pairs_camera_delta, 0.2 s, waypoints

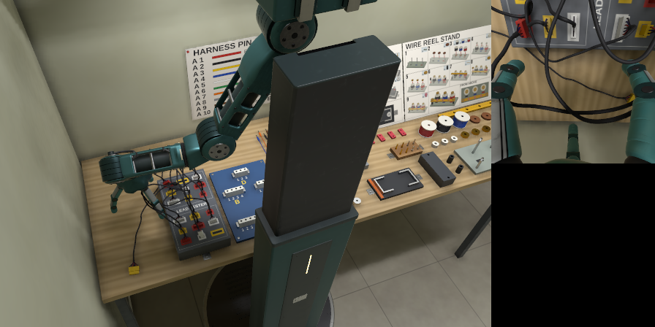R -312 111 1293, 2 65 76, -15 75 -64, 148, tips 0 -84 152, 73 42 152, -72 42 152. Base. Camera 1924, 2 -67 -75

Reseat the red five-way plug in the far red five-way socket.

position x=-2 y=-4 z=-5 rotation rx=-0.1 ry=-0.4 rz=+0.3 thumb thumb_x=+0 thumb_y=-1 thumb_z=+0 index index_x=+0 index_y=+0 index_z=+0 middle middle_x=+0 middle_y=+0 middle_z=+0 | base forward=+0 left=+0 turn_left=+0.0
